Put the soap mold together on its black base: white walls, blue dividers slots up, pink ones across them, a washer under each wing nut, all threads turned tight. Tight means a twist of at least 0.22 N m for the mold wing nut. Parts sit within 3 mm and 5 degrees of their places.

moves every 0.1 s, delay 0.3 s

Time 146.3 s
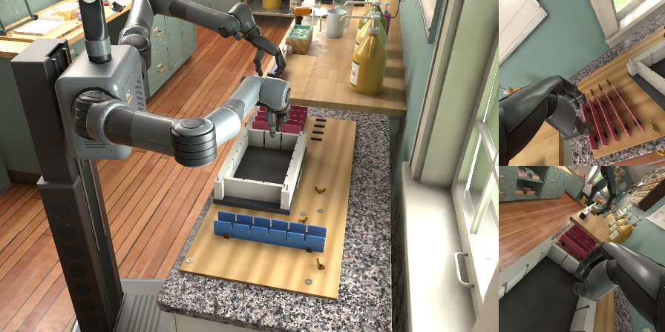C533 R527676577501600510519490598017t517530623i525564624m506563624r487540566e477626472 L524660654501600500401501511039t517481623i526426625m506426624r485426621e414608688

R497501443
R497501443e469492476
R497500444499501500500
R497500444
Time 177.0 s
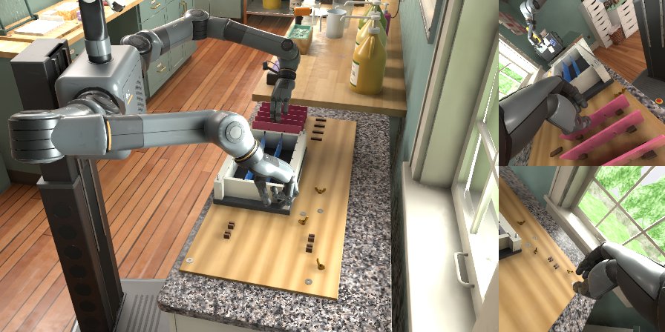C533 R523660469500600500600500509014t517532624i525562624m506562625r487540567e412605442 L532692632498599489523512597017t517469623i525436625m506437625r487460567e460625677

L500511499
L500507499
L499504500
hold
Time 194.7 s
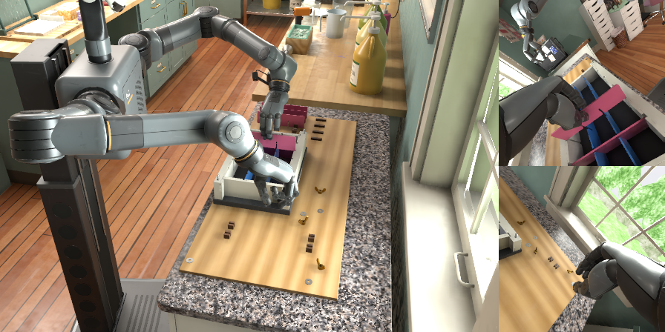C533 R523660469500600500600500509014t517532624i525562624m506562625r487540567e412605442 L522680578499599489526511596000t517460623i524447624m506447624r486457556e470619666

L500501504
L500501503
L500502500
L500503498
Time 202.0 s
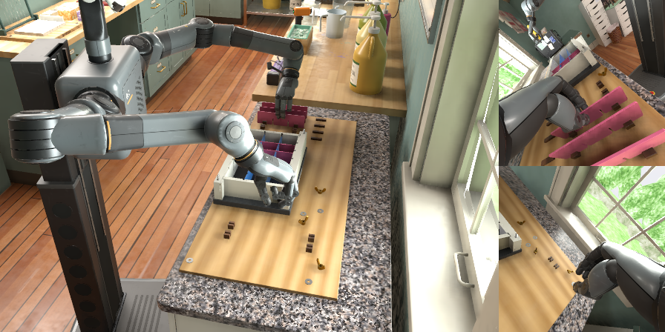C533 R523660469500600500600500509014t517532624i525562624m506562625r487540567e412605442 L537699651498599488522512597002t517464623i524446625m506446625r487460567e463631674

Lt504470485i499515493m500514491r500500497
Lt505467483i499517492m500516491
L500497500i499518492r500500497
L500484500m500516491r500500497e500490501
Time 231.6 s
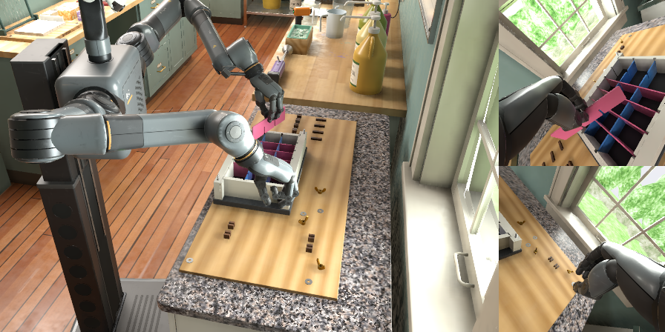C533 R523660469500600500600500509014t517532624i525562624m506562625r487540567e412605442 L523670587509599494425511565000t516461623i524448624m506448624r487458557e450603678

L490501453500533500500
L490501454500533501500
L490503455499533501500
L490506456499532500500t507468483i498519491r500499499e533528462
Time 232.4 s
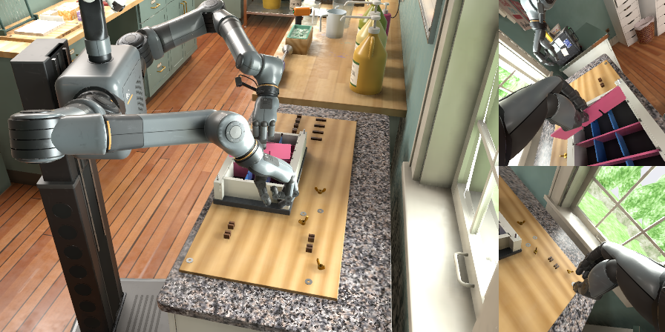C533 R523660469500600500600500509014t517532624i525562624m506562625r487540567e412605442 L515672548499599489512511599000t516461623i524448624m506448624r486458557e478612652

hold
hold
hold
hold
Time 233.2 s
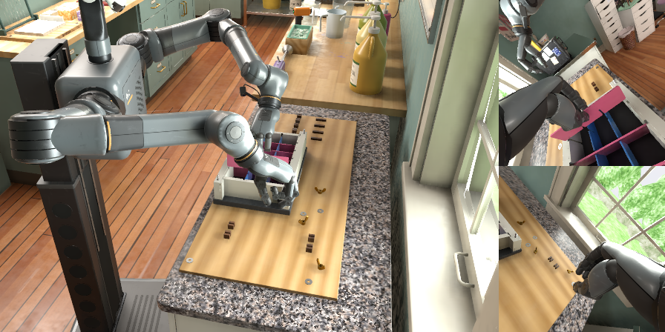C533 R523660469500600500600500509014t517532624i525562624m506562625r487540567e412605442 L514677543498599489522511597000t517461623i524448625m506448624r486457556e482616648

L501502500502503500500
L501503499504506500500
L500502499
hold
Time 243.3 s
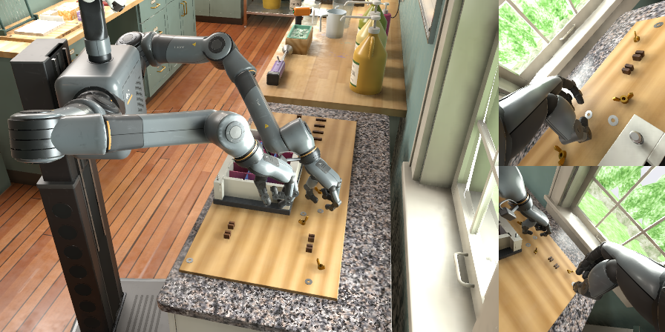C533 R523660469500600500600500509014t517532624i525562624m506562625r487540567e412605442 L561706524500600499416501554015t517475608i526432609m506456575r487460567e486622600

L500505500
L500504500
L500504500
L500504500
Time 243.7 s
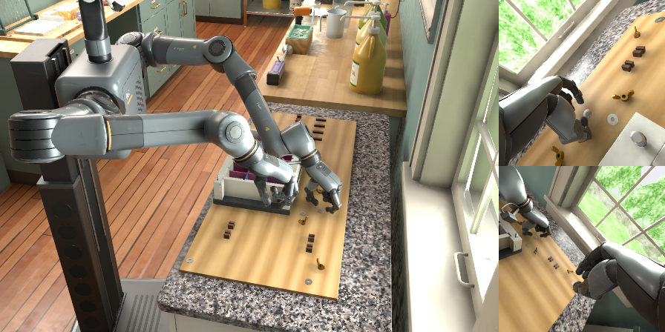C533 R523660469500600500600500509014t517532624i525562624m506562625r487540567e412605442 L561709524500600500416500554015t517475608i526432609m506456575r487460567e486624599

L500505501
L500505501
L500505500
L500500500
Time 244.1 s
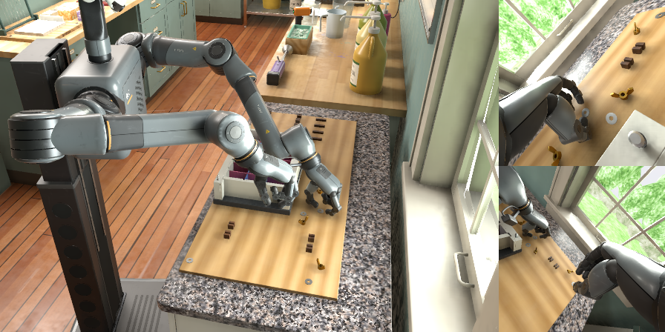C533 R523660469500600500600500509014t517532624i525562624m506562625r487540567e412605442 L561711524500600501416500554015t517475608i526432609m506456575r487460567e486625599

hold
hold
hold
hold
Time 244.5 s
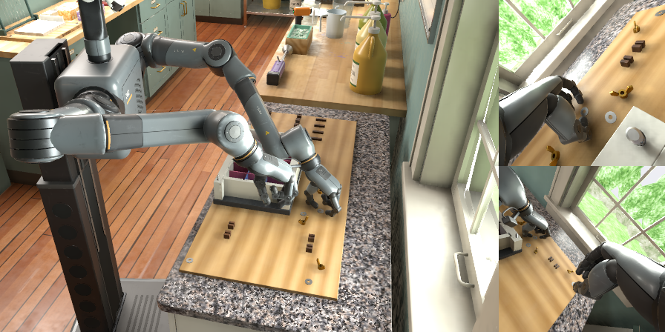C533 R523660469500600500600500509014t517532624i525562624m506562625r487540567e412605442 L561711524500600501416500554015t517475607i526432609m506456575r487460567e486626599

hold
Lt500496500i500504500
Lt500495500i500505500
hold
Li500505500
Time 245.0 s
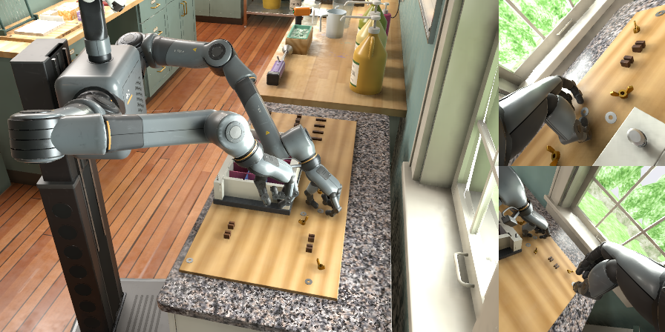C533 R523660469500600500600500509014t517532624i525562624m506562625r487540567e412605442 L562711524500600501416500554015t517475608i526432609m506456575r487460567e486626599

L500501500i500505500
Lt500499500
Lt500498500i500505500
L500502500t500497500i500504500
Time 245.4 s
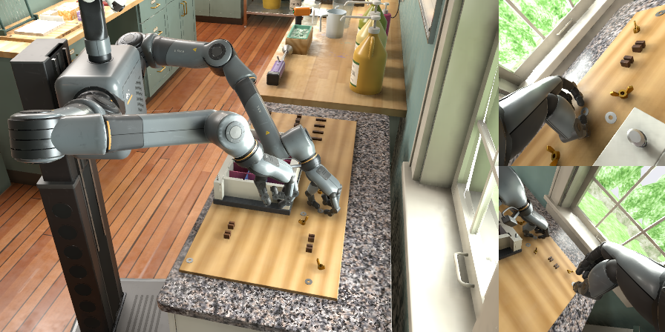C533 R523660469500600500600500509014t517532624i525562624m506562625r487540567e412605442 L562711524500600501416500554007t517470608i525438609m506456575r487460567e486626599

Lt500501500i500501500
Lt500499499i500501499m500500499r500500499
L500502500t501497499i500502498m500500497r500500497
hold
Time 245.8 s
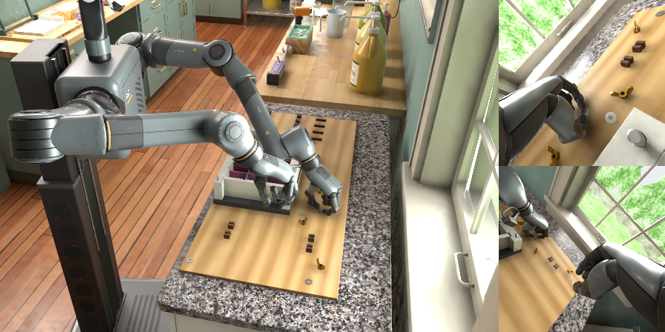C533 R523660469500600500600500509014t517532624i525562624m506562625r487540567e412605442 L562711524500600500416500554004t517470608i525442609m506456575r487460567e486626599

Lt501496499i500503499m500500497r500500497
Lt500496499m500500497r500500497
hold
L500500500m500500497r500500497
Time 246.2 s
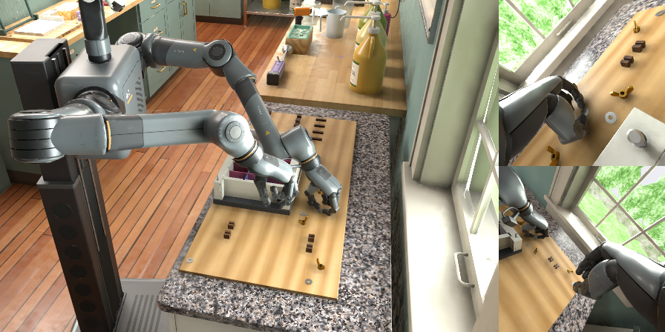C533 R523660469500600500600500509014t517532624i525562624m506562625r487540567e412605442 L562711524500600500416500554004t517469607i525442608m506456572r487460564e486626599

L500497500
L500493500i500504498m500500497r500499497
L500490501t501497499m500500497
L500486501i500503499m500500499r500499500
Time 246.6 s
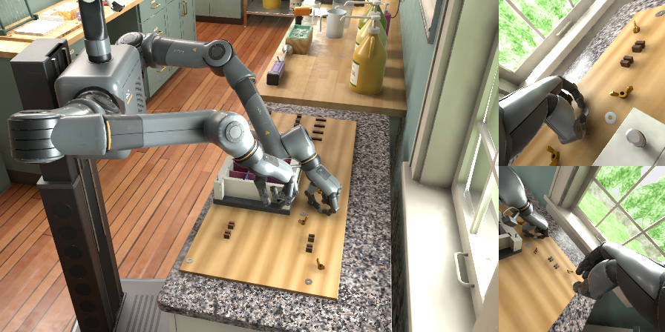C533 R523660469500600500600500509014t517532624i525562624m506562625r487540567e412605442 L561711524500600501416500554004t517469607i525442609m506456569r487460561e486626599

L500476500m500500501
L501464500r500500502
L500455500e498473507
L500451504500501500500e497470510
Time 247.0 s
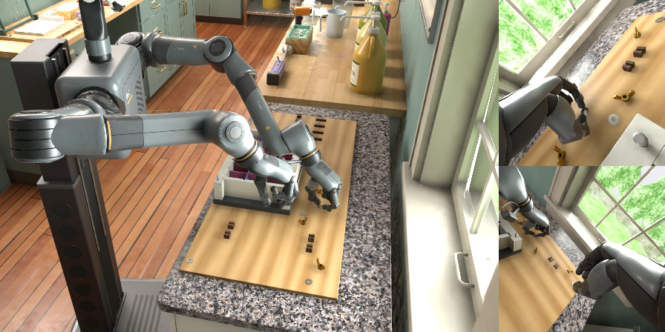C533 R523660469500600500600500509014t517532624i525562624m506562625r487540567e412605442 L562706524500600500416500554004t517469607i525442609m506456566r487459559e486624600

L499455515499501499500e497468521
L498466528499502499500e497471532
L497483542498503498500e497475540
L497495551498503497500
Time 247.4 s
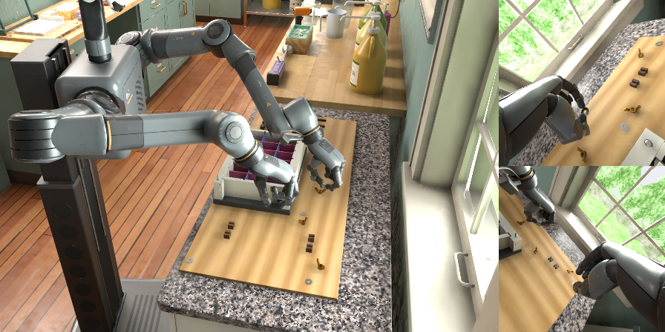C533 R523660469500600500600500509014t517532624i525562624m506562625r487540567e412605442 L562687525501600500416501555004t517469608i525442609m506456568r487459561e486613603

L495500555497503498500i500504498m500500501
L494501554497504498500t501496499
L495501553498504498500i500505498m500500499r500500499e488494547
L496501553498504497500t501495499m500500498r500499498e486495543
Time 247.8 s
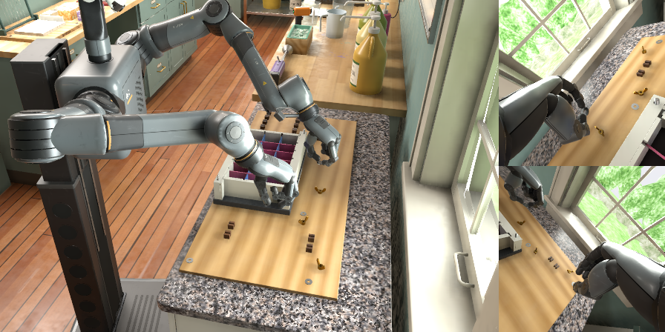C533 R523660469500600500600500509014t517532624i525562624m506562625r487540567e412605442 L560680543505600497419506558004t517469608i525442609m506456568r487459561e484601620

L496500553497503497500e483497543
L495501553497503498500m500500498
L495501553497504498500t501495498r500500499e480502539
L496500553497504497500e478507540
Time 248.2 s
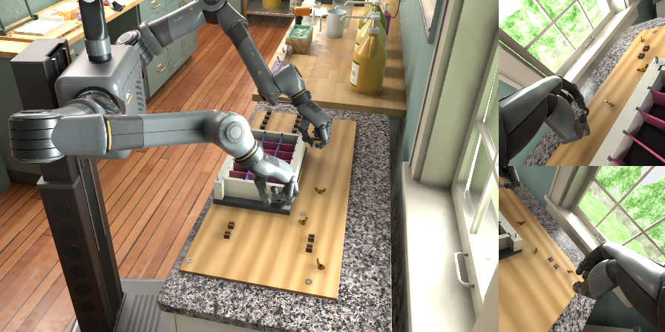C533 R523660469500600500600500509014t517532624i525562624m506562625r487540567e412605442 L558680566510599493422512562004t517470608i525443609m506456567r487458559e479599641

L496502553498503497500t501496498i500504498e477511539
L496504549498503498500i500503498m500500501r500500501e479510531
L497508535t500497498m500500502r500500502
L498511519500501499500m500500503r500501502
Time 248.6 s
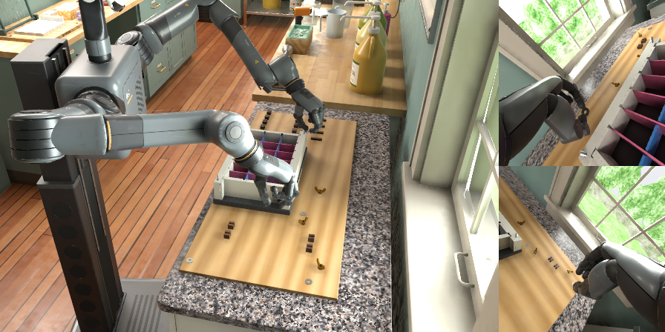C533 R523660469500600500600500509014t517532624i525562624m506562625r487540567e412605442 L556681589513598488426518565004t517469608i525443609m506456565r487458558e470600658

L500507507
L500503502500501500500
hold
hold
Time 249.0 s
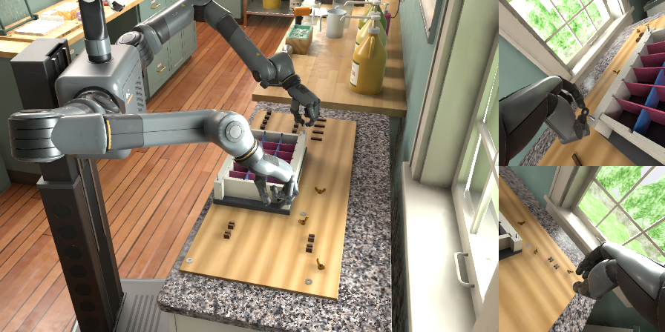C533 R523660469500600500600500509014t517532624i525562624m506562625r487540567e412605442 L555684602515598486428521566004t517470608i525443609m506456568r487459560e463604668

hold
hold
hold
L500500499
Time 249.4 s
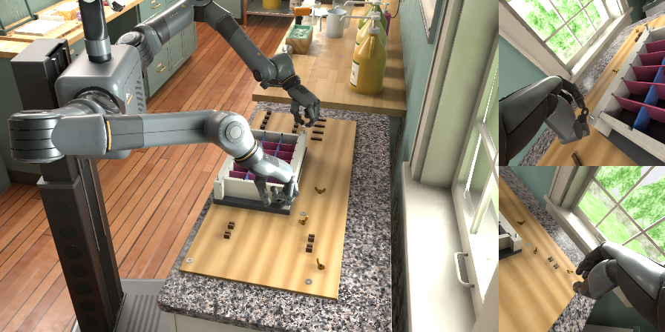C533 R523660469500600500600500509014t517532624i525562624m506562625r487540567e412605442 L555684602515598485429521567004t517470608i525443609m506456568r487459560e463605668

L499502499
L499505500501499500500e501503501
L499506500e500506503
L499505500e500506503
L500504500
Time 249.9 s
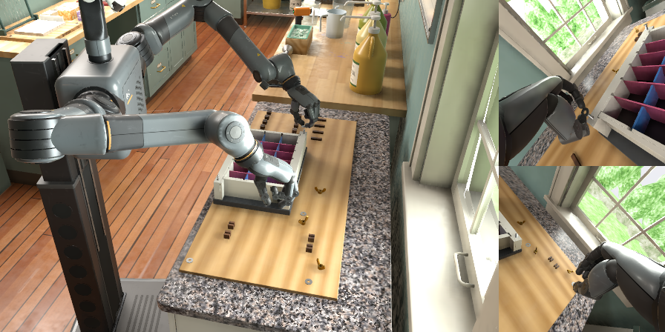C533 R523660469500600500600500509014t517532624i525562624m506562625r487540567e412605442 L555685601515598486429521567004t517470608i525443609m506456568r487459560e463605668

L500503500
L501502499
hold
L501500499
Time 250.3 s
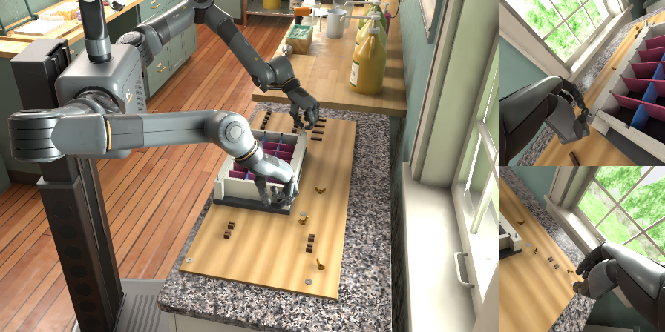C533 R523660469500600500600500509014t517532624i525562624m506562625r487540567e412605442 L555687601515598487428520567004t517470608i525443609m506456568r487459560e464607669

L502501499501499500500
L501502499502499502500t502496499r500500501
L500504500504500504500
L500505500505500505500
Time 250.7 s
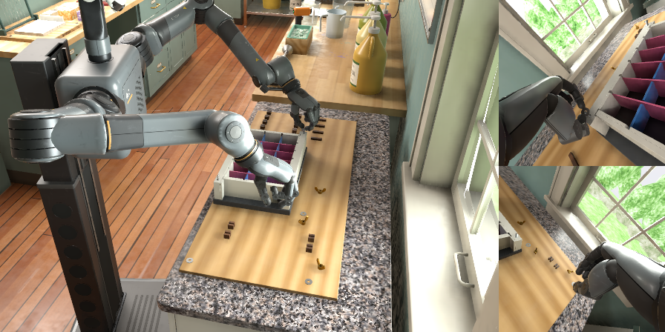C533 R523660469500600500600500509014t517532624i525562624m506562625r487540567e412605442 L555687601515598487428520567003t517469608i525443609m506456568r487459560e464607669

L500505499505500505500
L500504499505500505500
L500504499505500505500
L500504500504500505500
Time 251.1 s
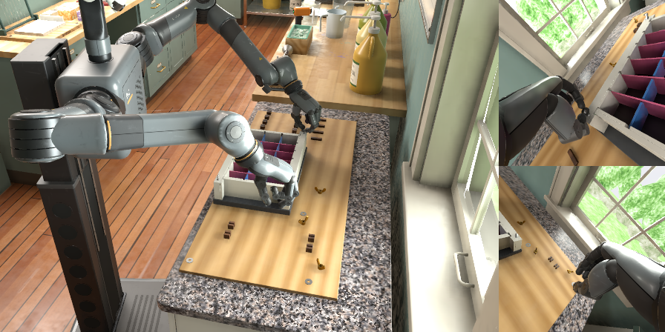C533 R523660469500600500600500509014t517532624i525562624m506562625r487540567e412605442 L555689601509599492427512567003t517469608i525443609m506456568r487459561e466606666

L500504500504500504500
hold
L500500500500500500500
L499500500
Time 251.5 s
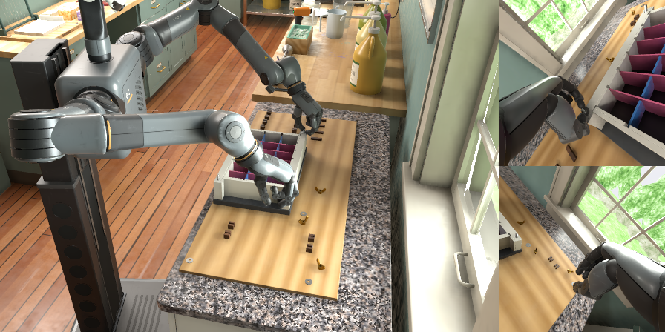C533 R523660469500600500600500509014t517532624i525562624m506562625r487540567e412605442 L555691601502600498426502568003t517469608i525443609m506456568r487459561e469607664

hold
hold
hold
hold
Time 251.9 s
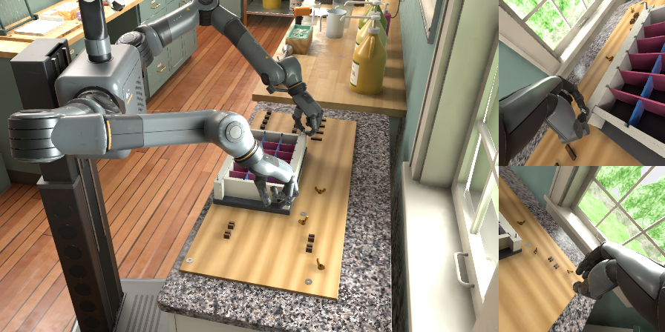C533 R523660469500600500600500509014t517532624i525562624m506562625r487540567e412605442 L555691601501600499426501568003t517469608i525443609m506456568r487459561e469607663

hold
L499499499t500499500i500501500
Lt500501500i500499500
L499498500
Lt500502500i500498500
L500497500t500503500i500497500
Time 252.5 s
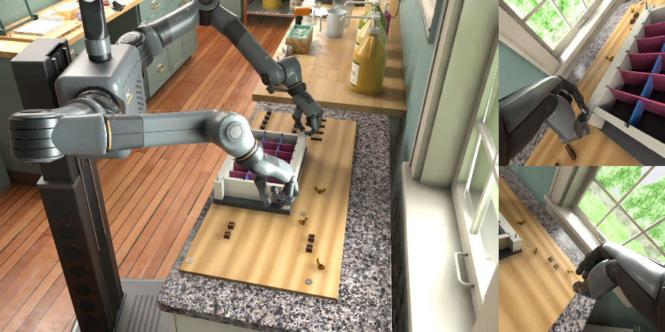C533 R523660469500600500600500509014t517532624i525562624m506562625r487540567e412605442 L555691601501600499426501568003t517468608i525443609m506456568r487459561e469607663

L501498500t500503500i500494500m500500503r500500502
Lt500501500m500500505r500501504
Lr500501504
Lm500500503r500500503
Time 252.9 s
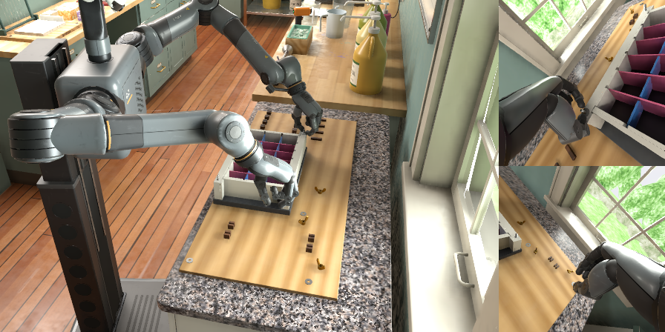C533 R523660469500600500600500509014t517532624i525562624m506562625r487540567e412605442 L555691601501600499426501568005t517470608i525441609m506456568r487459561e469607663

Lm500500502r500500502
Ri500501500
Rt500495501i501507502m500497497
Rt500482502i502521503m500486486
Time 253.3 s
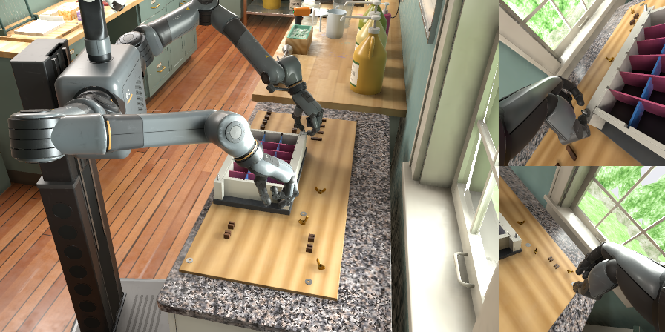C533 R523660469500600500600500509014t517532624i525562624m506562625r487540567e412605442 L555690601501600499426501568009t517471608i525436609m506456574r487460566e469607663

Rt500467501i503531502m500482469
Rt500463498i503534498m500487459
Rt500472496i502523496
Rm500499485
Rm500499494
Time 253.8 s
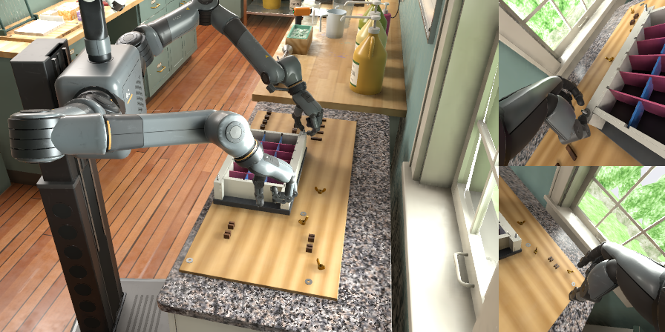C533 R523660469500600500600500509042t517508626i527588628m506545601r487540567e412605442 L555690601501600499426501568009t517471608i525436609m506456574r487460566e469607663

Rm500500495
R501502499500501500500t501502501i500497501 L500497500
R506512495500507500500t500508502i499491501 L500485500
R512523491500515500500t500512502i499488501 L499472501501500500500
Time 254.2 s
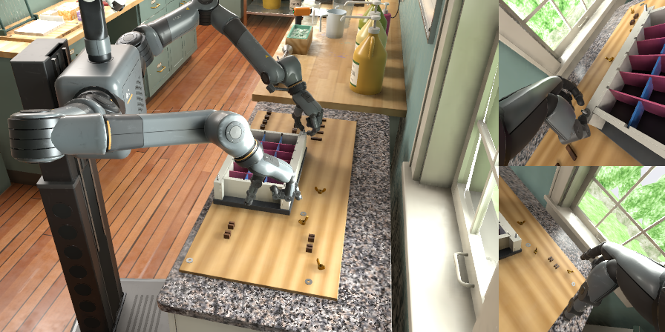C533 R523660469500600500600500509070t516487622i529605624m506543577r487540567e412605442 L555690601501600499426501568009t517471608i525436609m506456574r487460566e469607663

R518533487500520500500t500513501i499488499 L496463508501497500500
R521539483500524500500i499490493 L491461516500494500500
R522541483500525500500i499488487 L484471528500491501500e471485519
R522540484499525499500i499489486 L479481538500488501500e466488522
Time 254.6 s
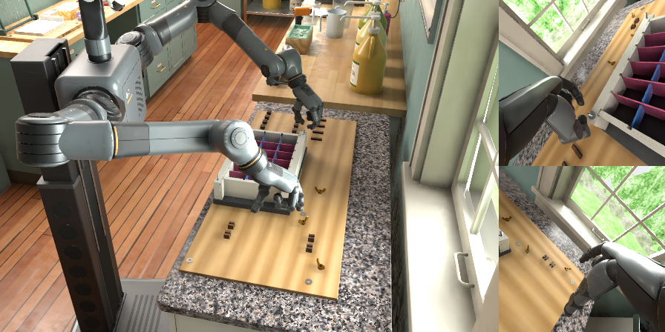C533 R526666467500600500600500494057t517495624i528594625m506544575r487540567e415607441 L555682602501600500426501567009t517471608i525436609m506456575r487460567e468605664

R521540484499525499500t500501496i499490491 L477487542500486500500
R522541484500525500500t500506491i499490496 L476488543500485500500
R519542485500523500500t500511484i499491498 L476489542500486501500
R516542487499519499500t500510486i500494499 L477488541500486501500
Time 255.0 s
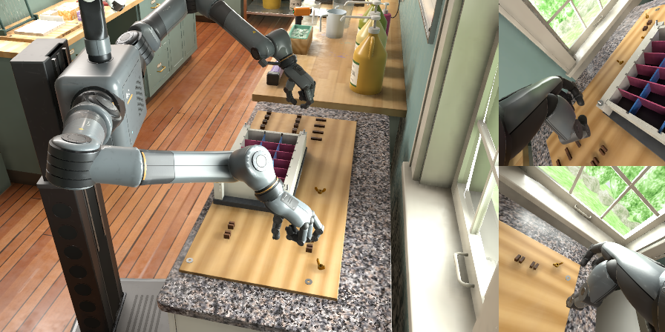C533 R536684459500600501591501459041t517503624i527578611m506544575r487540567e427617439 L548671615501600500417501555009t517471608i525436609m506456575r487460567e456599672

R509536492499511499500t500509492 L476488542501486501500
R503525497499504500500t500510497 L476488542501486501500
R500513499t500502499i500498499 L475488543500485501500
Rt500505499i499493498m500500498r500500498 L476488541500486501500
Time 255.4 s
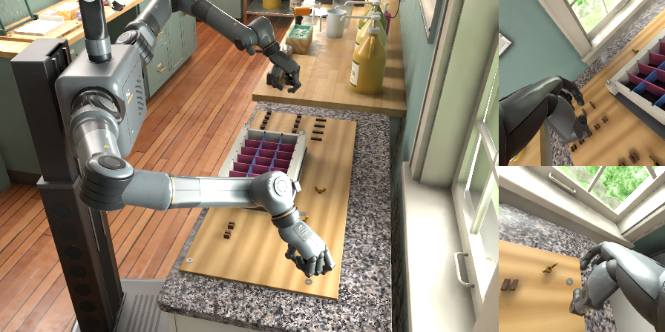C533 R544701454500600501575501434024t517515609i526568609m506544575r487540567e439630441 L537666633501600500407501536009t517471608i525436609m506456575r487460567e438601682

Rt500502500i500501501m500500501r500499500 L482491533501489501500
Rt500503500m500500501r500500501 L488494523501493501500
Rt500502500r500500501 L495497511500496501500
Rt500501500 L499499503
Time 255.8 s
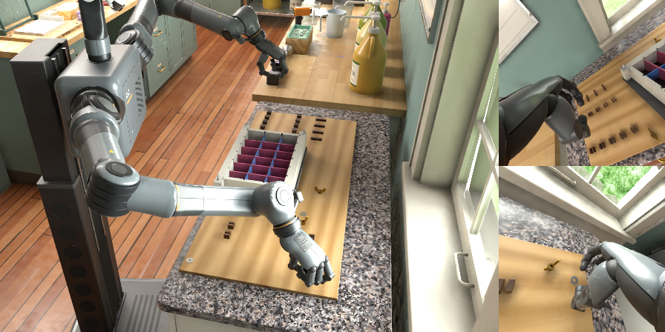C533 R544706453500600501574501433015t517522607i526564607m506544574r487540566e442634442 L527661650501600500401501516009t517471608i525436609m506456575r487460567e420607688

hold
hold
hold
hold
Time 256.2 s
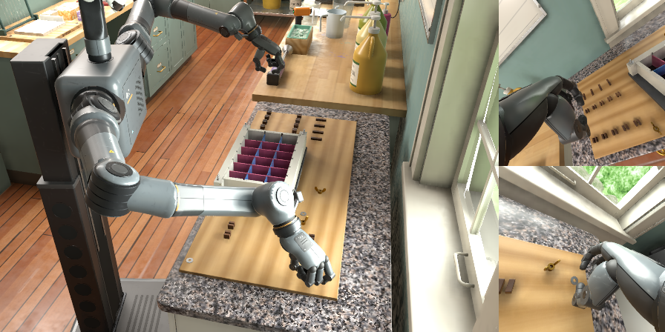C533 R544706453500600501574500433015t518525607i526568609m506544575r487540567e442634442 L524660654500600500401500511009t517471608i525436609m506456575r487460567e415610688

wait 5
R500501500
R500503501501501499500
R499505501
R499505501
R499505501
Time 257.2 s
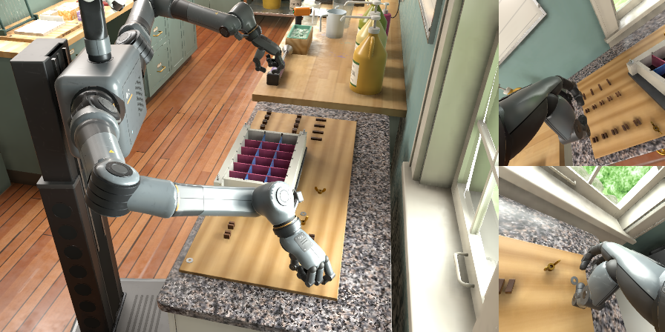C533 R544707453500600501574500433015t518525607i526568609m506544575r487540567e442634442 L524660654500600500401500511009t517471608i525436609m506456575r487460567e415609688

R500504500
R500505500e503497501
R500505500e503497501
R500504500e500502500
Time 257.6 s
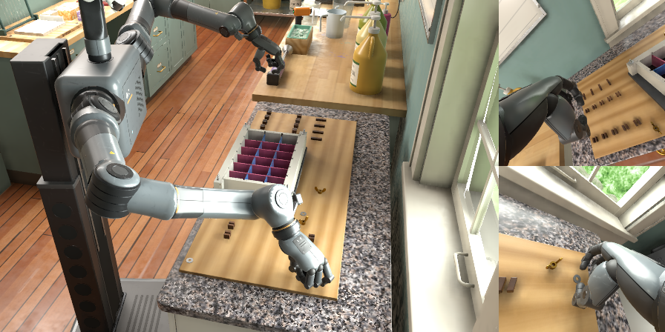C533 R544709453501600502573500432015t518525607i526568609m506544575r487540567e442635442 L524660654500600500401500511009t517471608i525436609m506456575r487460567e415609688

R499504500e501504500
R500504500
R500504500
R499505500
